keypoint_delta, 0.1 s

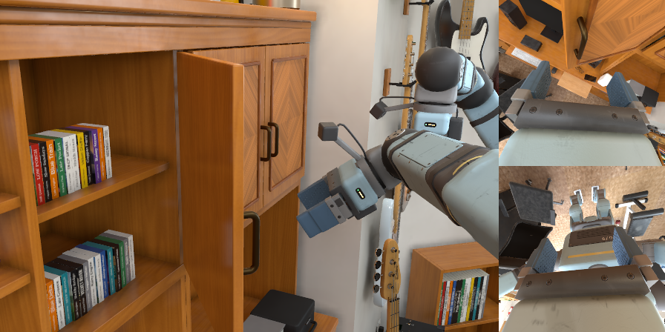R 322 237 835, 0 100 0, 44 0 90, 94. L 97 278 721, -82 57 9, 11 0 99, 94. Camera 1896, 0 27 96, 100 -1 0

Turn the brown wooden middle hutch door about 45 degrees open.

R499500500 L503496501501501503501501494
